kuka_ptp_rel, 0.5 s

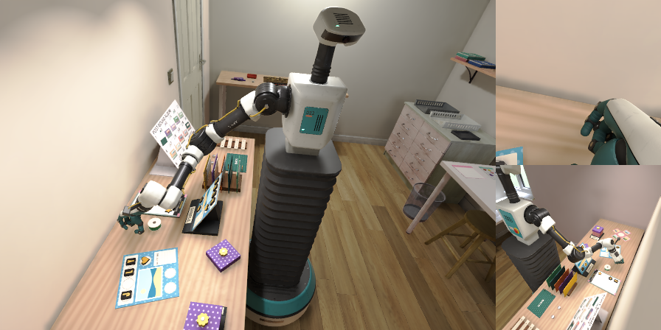R joints -7 49 78 17 -73 114, 324 -656 56, 24 2 -97, -33 -94 -11, 23, tips 16 21 106, 16 73 108, 6 44 74, -10 40 66, -21 39 60. Torso joints 440. Base. Camera 948 -231 888, -81 0 -59, -6 99 9

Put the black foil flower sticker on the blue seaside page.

PTP_REL {A1 -3.80, A2 2.50, A3 0.91, A4 4.80, A5 -10.25, A6 17.90}
GRIP(23.2)
